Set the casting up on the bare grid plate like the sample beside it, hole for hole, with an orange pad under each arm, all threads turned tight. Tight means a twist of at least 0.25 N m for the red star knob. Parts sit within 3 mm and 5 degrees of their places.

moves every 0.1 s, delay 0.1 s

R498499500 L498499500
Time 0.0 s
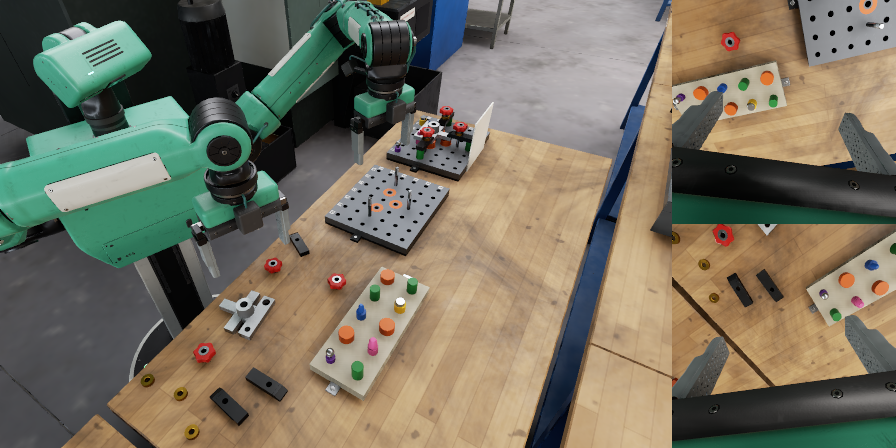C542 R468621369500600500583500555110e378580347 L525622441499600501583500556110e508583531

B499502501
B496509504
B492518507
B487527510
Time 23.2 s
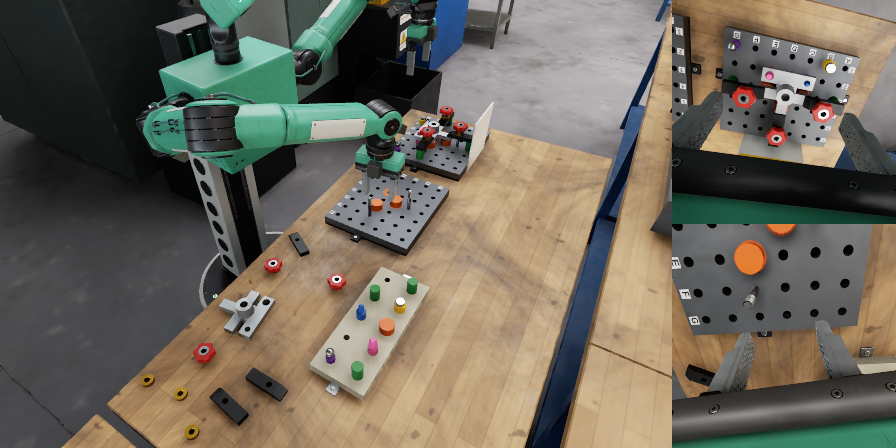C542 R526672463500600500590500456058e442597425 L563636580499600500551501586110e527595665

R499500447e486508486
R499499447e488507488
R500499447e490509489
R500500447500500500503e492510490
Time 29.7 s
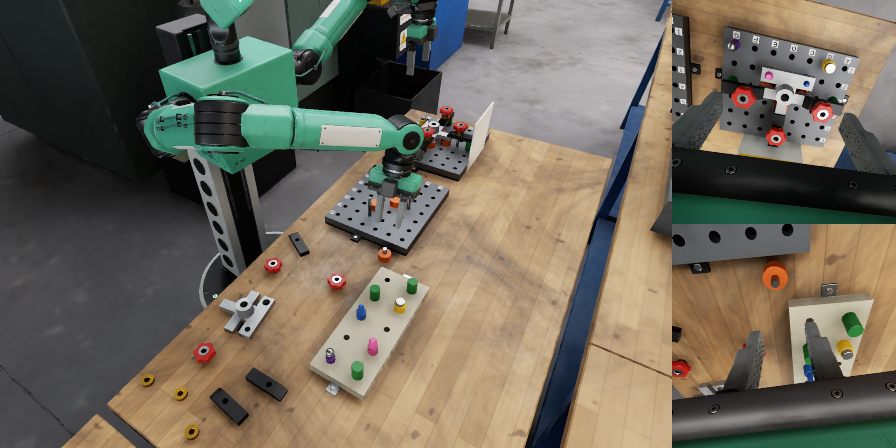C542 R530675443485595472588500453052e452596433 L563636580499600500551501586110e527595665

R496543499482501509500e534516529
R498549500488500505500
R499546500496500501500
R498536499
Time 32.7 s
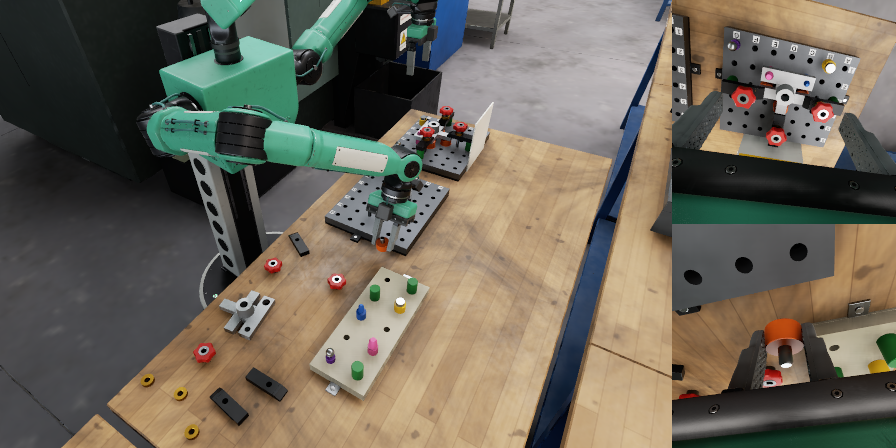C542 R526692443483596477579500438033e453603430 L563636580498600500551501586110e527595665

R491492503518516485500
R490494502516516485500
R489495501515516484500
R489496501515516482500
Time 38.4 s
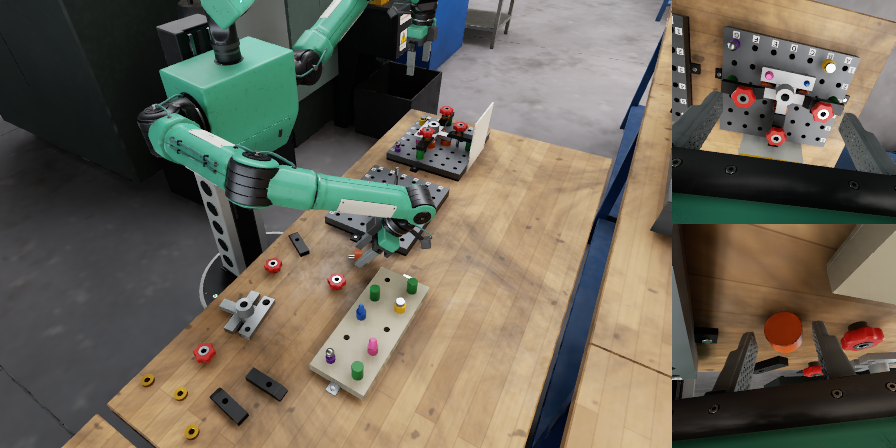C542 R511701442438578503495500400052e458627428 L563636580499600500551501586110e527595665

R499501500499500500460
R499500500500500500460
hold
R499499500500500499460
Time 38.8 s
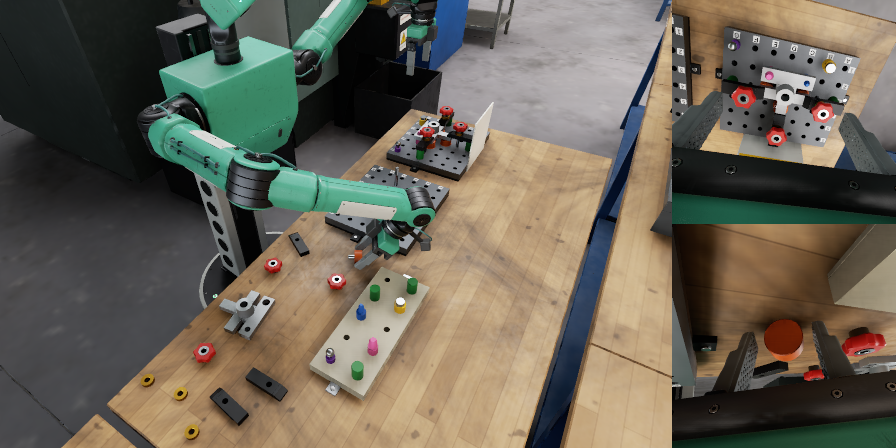C542 R511702442438578503496500400039e458627428 L563636580498600500551501586110e527595665

R499499500500500500467
hold
hold
hold
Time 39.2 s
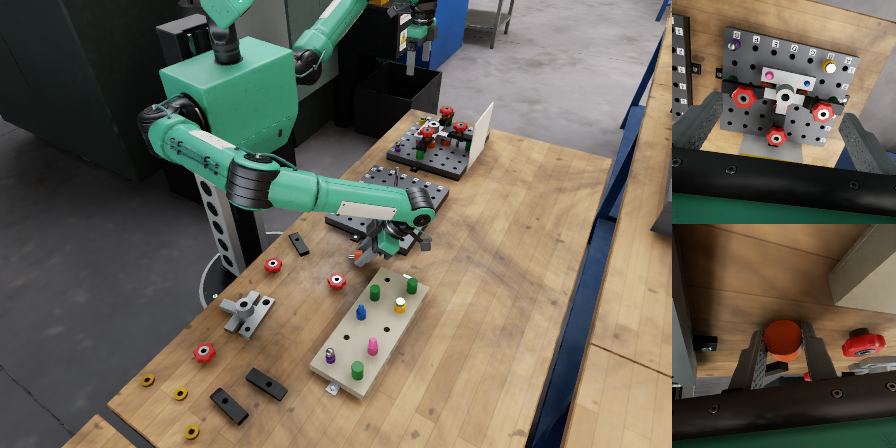C542 R511702442438578503496500400033e458627428 L563636580498600500551501586110e527595665

hold
R498492500
R498484500
R499473501500500499500e499482502
R500464505500500497500e499469505
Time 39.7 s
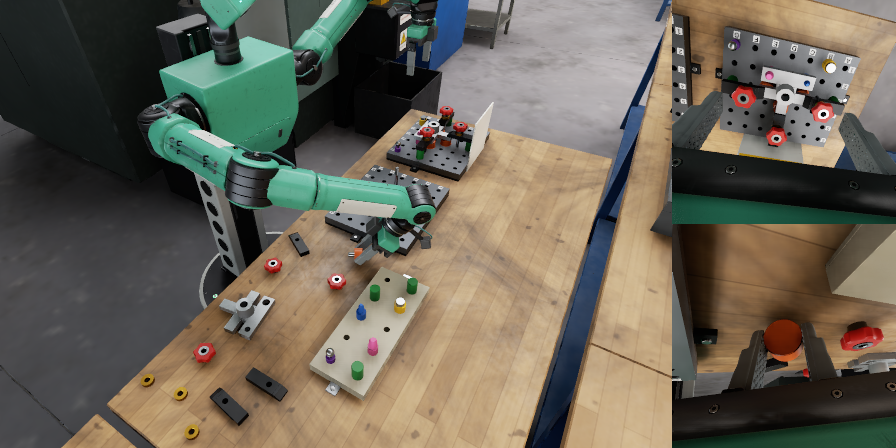C542 R511697442438578503495500400033e457623428 L563636580498600500551501586110e527595665

R504458514500499490500e492462502
R508458523500498482500e483463496
R512465530501497474500e477467491
R515475537501496469500e476476489
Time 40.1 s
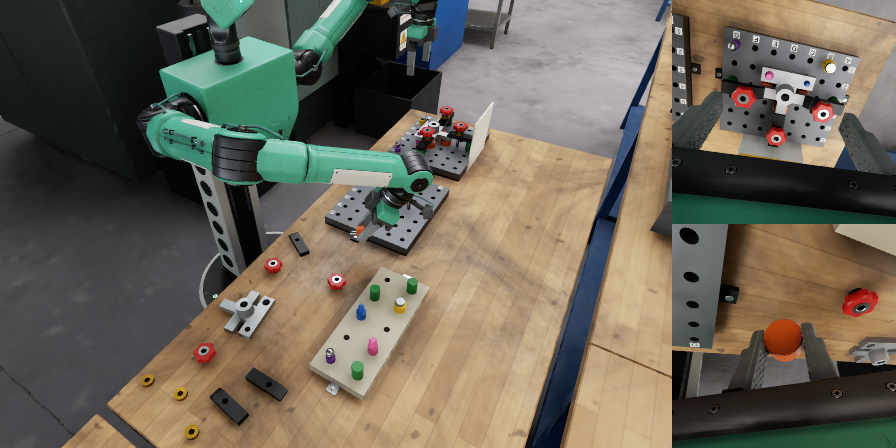C542 R515680449455589500498499400033e450606427 L563636580498600500551501586110e527595665

R517483541502496467500e478487487
R519487544502496466500e482492489
R519491546503497466500e486494492
R519495547504496467500e491496495
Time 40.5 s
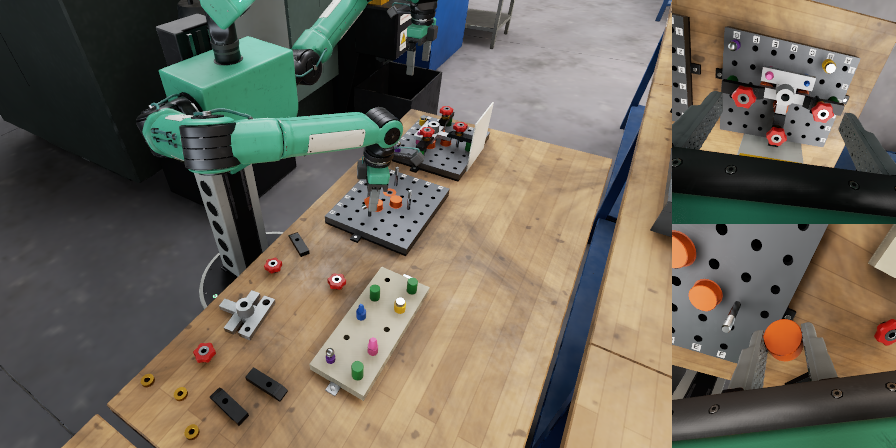C542 R524673467504600499504499400033e441600422 L563636580498600500551501586110e527595665

R519497547504496466500
R518500546504496466500
R516505544504496468500
R515510542505496470500
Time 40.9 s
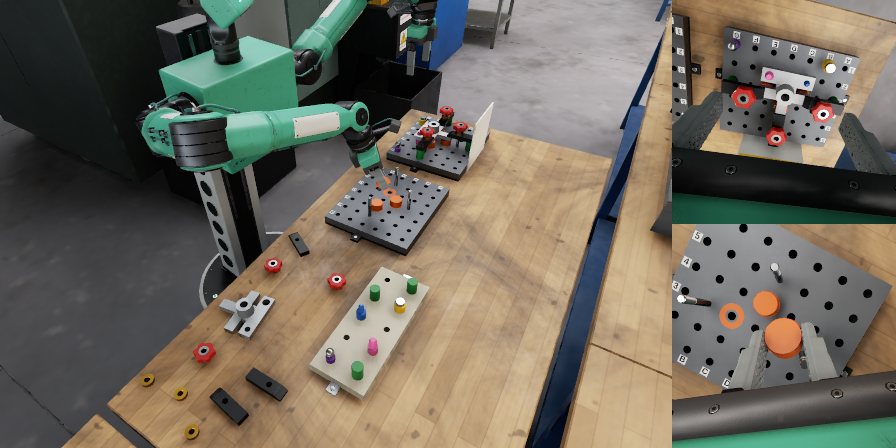C542 R533673487551586504509499400033e442600423 L563636580498600500551501586110e527595665

R512519537505496475500
R509529530504497481500
R506530520502499488500
R502526510501500495500e511535501
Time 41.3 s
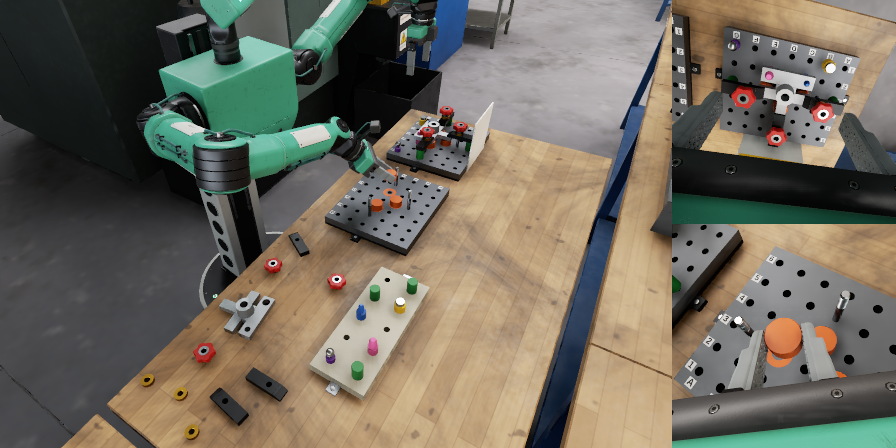C542 R539683502576564511514500401033e450620422 L563636580498600500551501586110e527595665

R500517502e505517501
R498509500e501508499
Re500503499
hold
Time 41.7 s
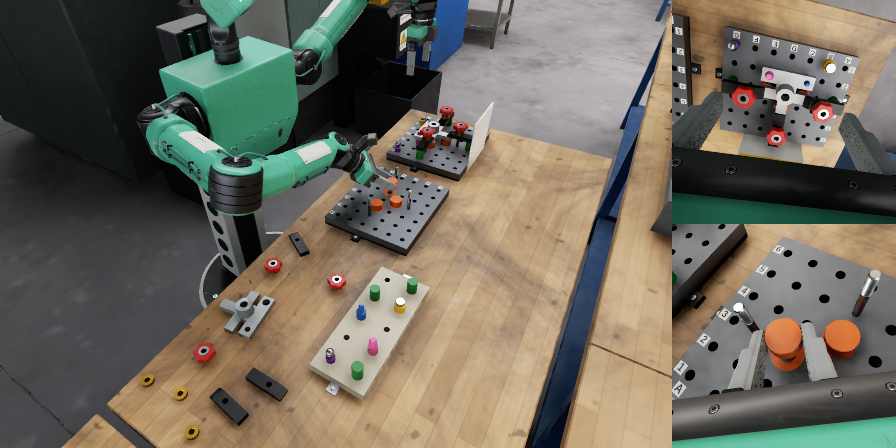C542 R539689503578562511514500401033e451625422 L563636580499600500551501586110e527595665

R499499500
hold
hold
R498501500
R497503500
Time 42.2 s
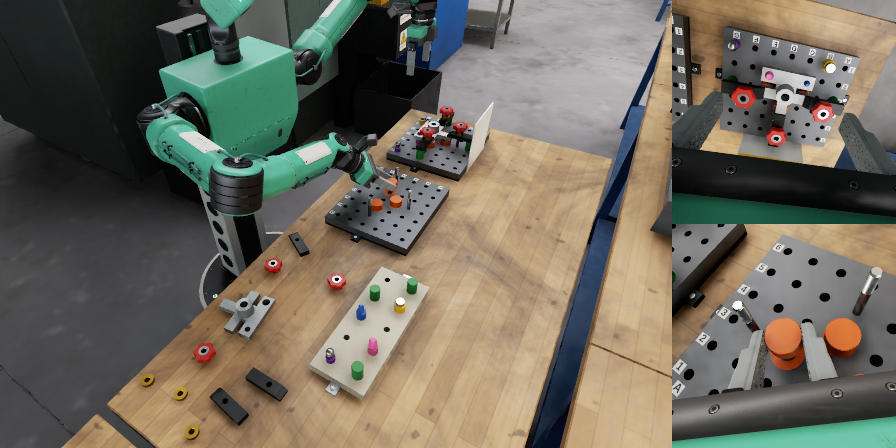C542 R539689503578562511514500401033e451625422 L563636580498600500551501586110e527595665

R497503500
R498503500500500499500
R499503500
R499504500
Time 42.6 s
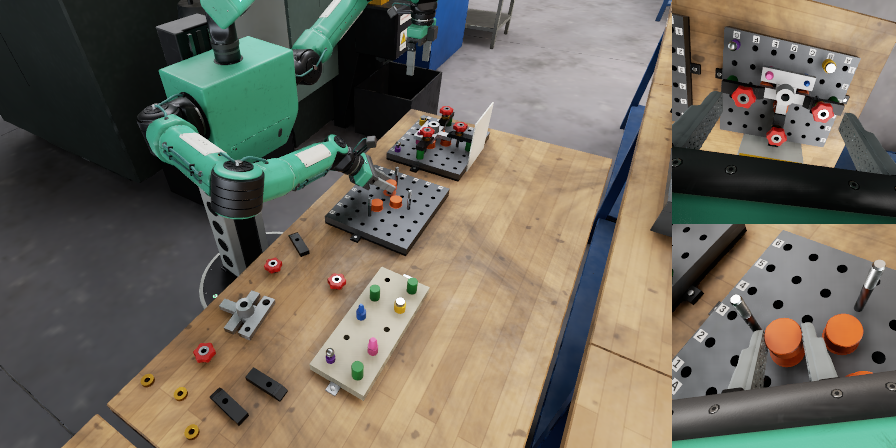C542 R539691504578561511514500401033e451627422 L563636580499600500551501586110e527594665

R499505500
hold
hold
R499502500
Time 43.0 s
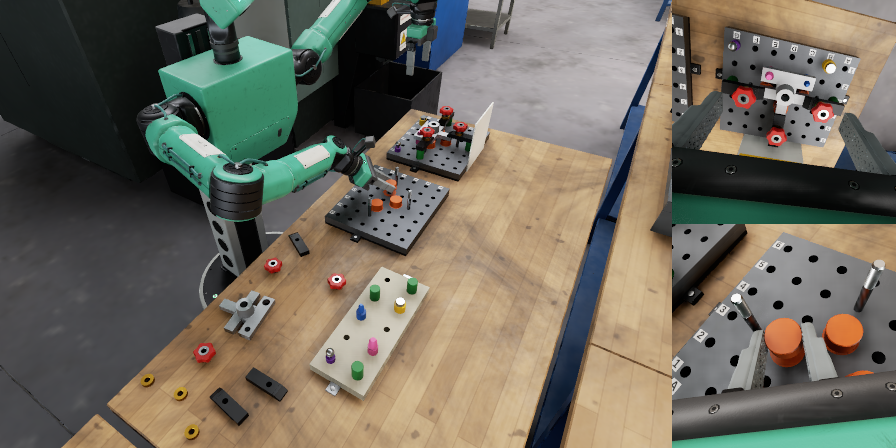C542 R539691504579561511514500401033e451628422 L563636580499600500551501586110e527595665

R499499500
R498498500e501494502
hold
R497499500
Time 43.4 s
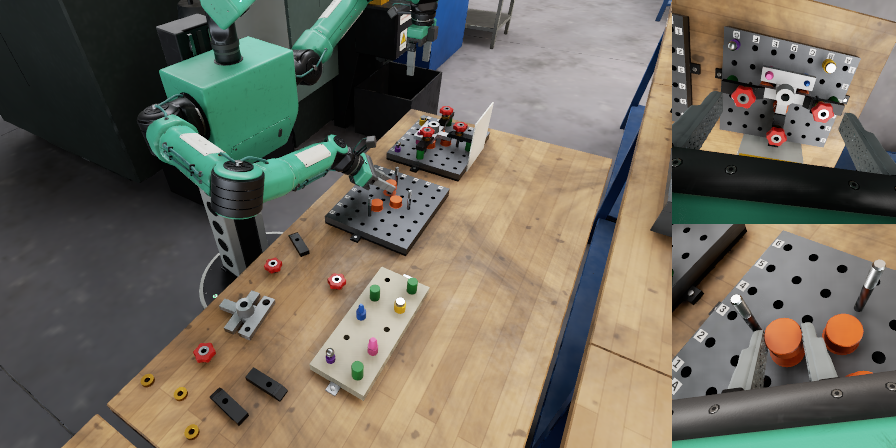C542 R539691504578562511514500401033e451626422 L563636580498600500551501586110e527595665

R498501500
R499503499
R499504499
hold
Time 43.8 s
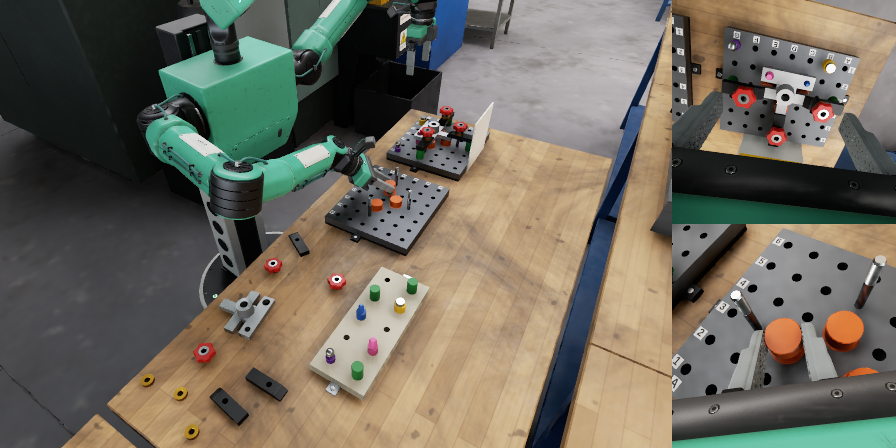C542 R538692503578562511514500401033e451628422 L563636580499600500551501586110e527595665

hold
R500499500
R500499500500500499500
hold
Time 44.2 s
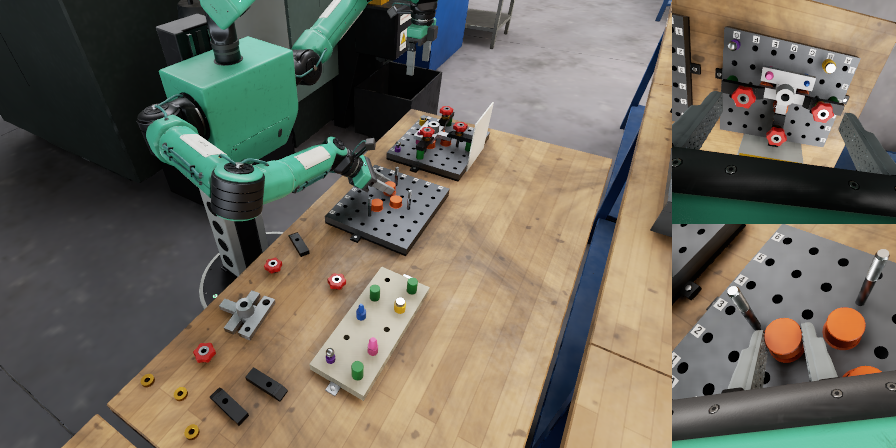C542 R538692504578562511514500401033e451628422 L563636580499600500551501586110e527595665

R500498500
hold
R500501500
R501504500
R501506500
R501505500
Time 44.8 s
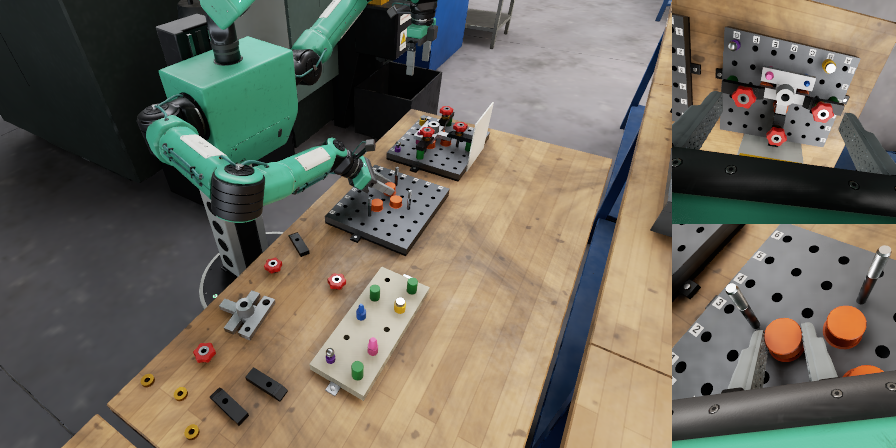C542 R538694504578562511514500401033e451630422 L563636580499600500551501586110e527595665

R501503500
hold
hold
R500503500500500500510
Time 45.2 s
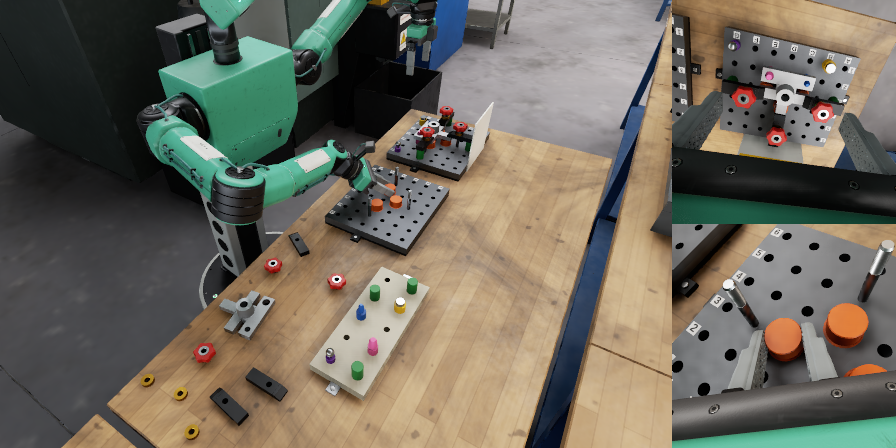C542 R538694504578562511514500401033e451630422 L563636580499600500551501586110e527595665

hold
hold
hold
R500493500e500492500
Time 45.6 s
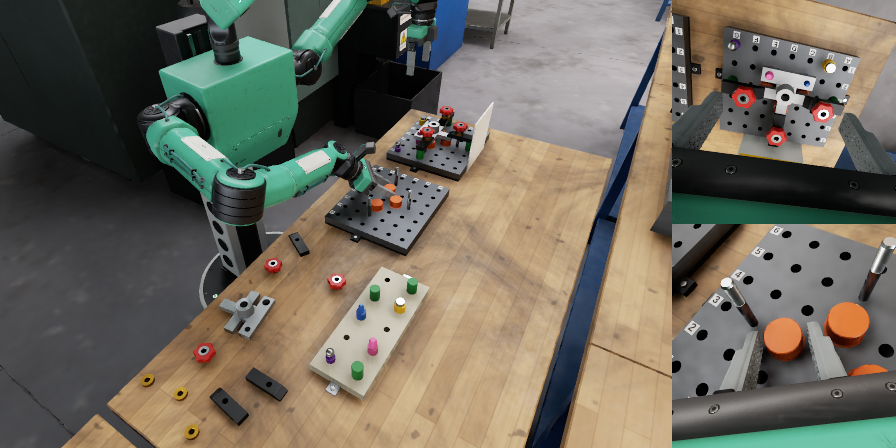C542 R538695504578562511514500401042e451631422 L563636580498600500551501586110e527595665

R500481500e500482502
R498470496e493474497
R495466488500500501500e487471495
R493471475500501503503e478469489
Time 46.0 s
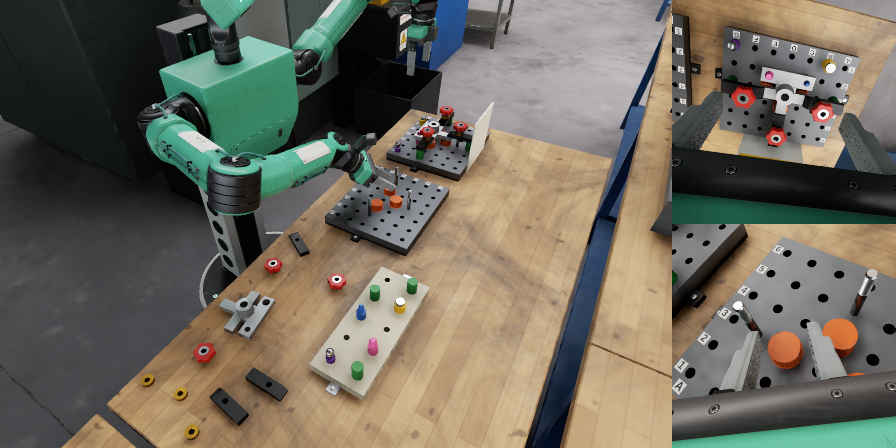C542 R538684501577562511514500401043e448621421 L563636580498600500551501586110e527595665

R492480461499502505500e472469487
R490490452499503509500e469468488
R489497449498503512500e470471490
R488500448498504514500e473472494
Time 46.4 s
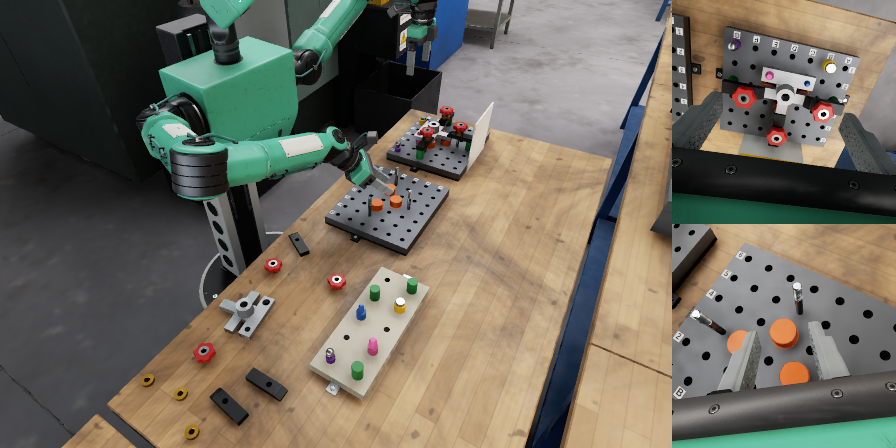C542 R534679482569572507510500401046e435607415 L563636580498600500551501586110e527595665

R488501448498504515500e477477496
R488501448498505515503e480484496
R487502448499505515500e482492495
R487502448499504515500e484499493
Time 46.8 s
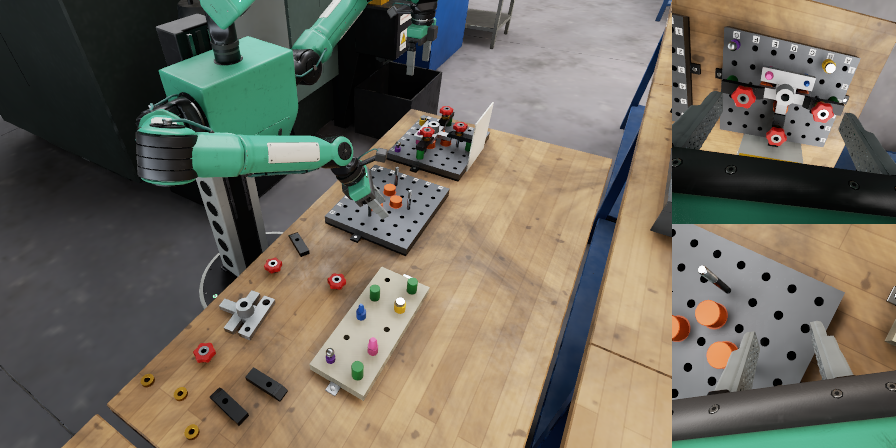C542 R528680459552586502503500400049e425600414 L563636580498600500551501586110e527595665

R486502447499504515500e488503493
R486502448499504515500
R487501449499505515500
R487501449500505515500
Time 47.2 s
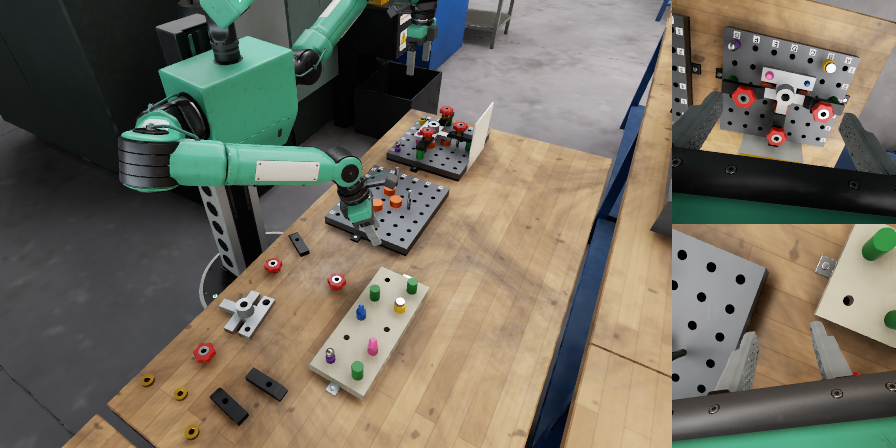C542 R522681436531595499497500400049e419602411 L563636580499600500551501586110e527595665

R487500450500504515500
R487500449500504515500
R487500449500504514500e508504502
R487500450500504511500
